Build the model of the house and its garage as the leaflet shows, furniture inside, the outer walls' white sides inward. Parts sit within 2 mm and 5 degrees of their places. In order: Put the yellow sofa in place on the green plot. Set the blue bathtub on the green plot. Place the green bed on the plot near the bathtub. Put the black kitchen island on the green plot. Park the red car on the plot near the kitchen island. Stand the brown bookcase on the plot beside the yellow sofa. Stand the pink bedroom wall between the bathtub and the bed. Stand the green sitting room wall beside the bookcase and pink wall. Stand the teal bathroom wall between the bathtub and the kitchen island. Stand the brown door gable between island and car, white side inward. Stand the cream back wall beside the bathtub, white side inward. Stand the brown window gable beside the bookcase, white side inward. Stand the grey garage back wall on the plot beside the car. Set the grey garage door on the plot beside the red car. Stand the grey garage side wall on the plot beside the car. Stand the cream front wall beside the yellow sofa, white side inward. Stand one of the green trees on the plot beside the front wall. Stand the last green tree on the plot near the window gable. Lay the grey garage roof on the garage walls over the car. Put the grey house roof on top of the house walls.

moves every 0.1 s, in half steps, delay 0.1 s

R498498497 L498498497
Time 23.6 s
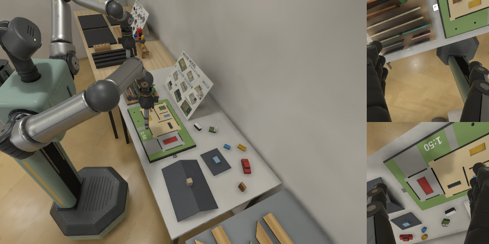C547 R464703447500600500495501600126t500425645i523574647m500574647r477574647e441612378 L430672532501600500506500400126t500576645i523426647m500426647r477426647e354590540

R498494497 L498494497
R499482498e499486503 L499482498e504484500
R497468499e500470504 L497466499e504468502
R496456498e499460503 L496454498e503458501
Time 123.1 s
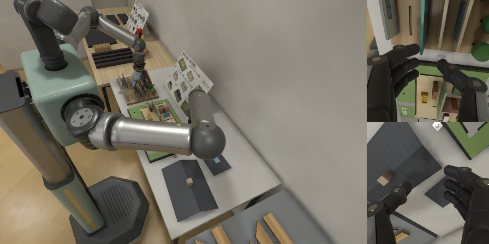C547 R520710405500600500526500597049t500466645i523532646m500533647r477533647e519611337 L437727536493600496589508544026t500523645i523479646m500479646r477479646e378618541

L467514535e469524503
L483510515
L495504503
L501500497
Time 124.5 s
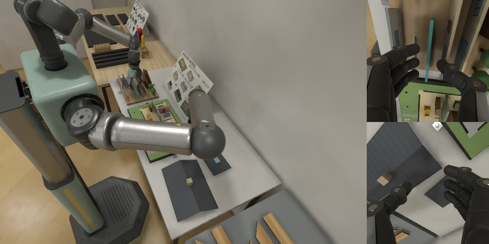C547 R520710405500600500526500597049t500466645i523532646m500533647r477533647e519611337 L429730545493600497589507544026t500523645i523479646m500479646r477479646e370622542

L498514497499502498500t500496500i500504500m500504500r500504500
L497518499m500504500
L497520499t500496500i500504500m500504500r500504500
L499516498t500496500i500504500m500504500r500504500
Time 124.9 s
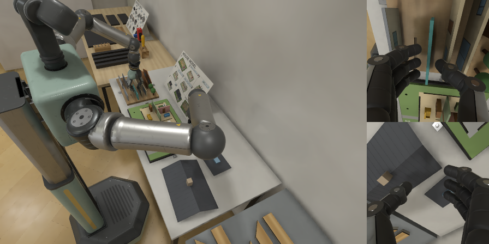C547 R520710405500600500526500597049t500466645i523532646m500533647r477533647e519611337 L429733545494600496590507543020t500520645i523482646m500482646r477482646e371623542

L501510497t500496500i500504500m500504500
L501504497t500496500i500504500m500504500r500504500
Lt500496500i500504500m500504500r500504500
Lt500496500i500504500m500504500
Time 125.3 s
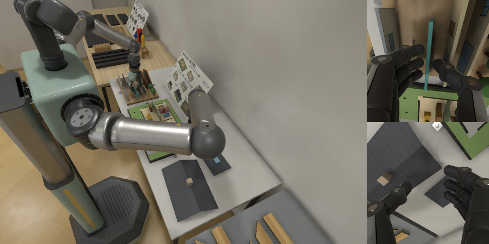C547 R520710405500600500526500597049t500466645i523532646m500533647r477533647e519611337 L429736545494600496590507543012t500516645i523486646m500487646r477486646e372624542

Lt500496500i500504500m500504500r500504500
Lt500496500i500504500m500504500r500504500
L499494498t500496500i500504500m500505500r500504500
L499476498t500501500i500505500m500505500r500504500
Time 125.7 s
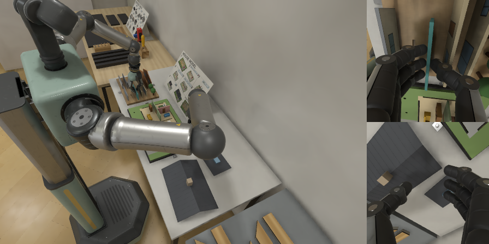C547 R520710405500600500526500597049t500466645i523532646m500533647r477533647e519611337 L429736545494600496590507543003t500512645i523491646m500491647r477490646e372624542

L499458498i500499500m500499500r500504500
L500446496500498500500t500495498i500502499m500502499r500501499
L505440490500492500500t500486494i500504497m500505497r500504498
L526444470501478502500t500479490i500510495m500510495r500507496
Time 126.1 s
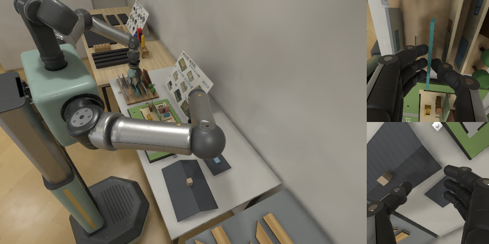C547 R520710405500600500526500597049t500466645i523532646m500533647r477533647e519611337 L429729545494600496590507544003t500513645i523492647m500492647r477493647e369622542

L547454447501464502500t500479490i500511496m500512495r500509496e547480496
L566460428501450502500t500481490i500510496
L576464417501440502500
L578468411499436503500e588482485
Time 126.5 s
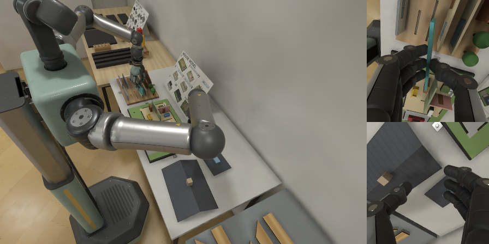C547 R520710405500600500526500597049t500466645i523532646m500533647r477533647e519611337 L439718535495600495575507565000t500510644i523493646m500493647r477492646e376617541

L577472412499436503500e587474481
L575476413499436503500e585486477
L577480412499436503500e588484471
L576484414498436501500e585486466
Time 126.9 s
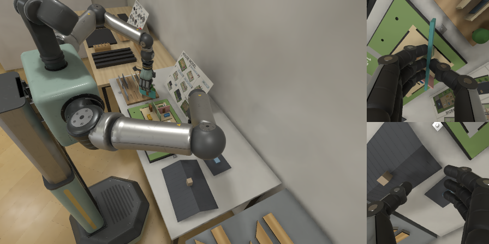C547 R520710405500600500526500597049t500466645i523532646m500533647r477533647e519611337 L456712515495600493536509593000t500510644i523493646m500493647r477492646e394614538

L576486414498436501500e581500463
L576488414498434501500e580512459
L574490415500436500500
L562496426500446500500
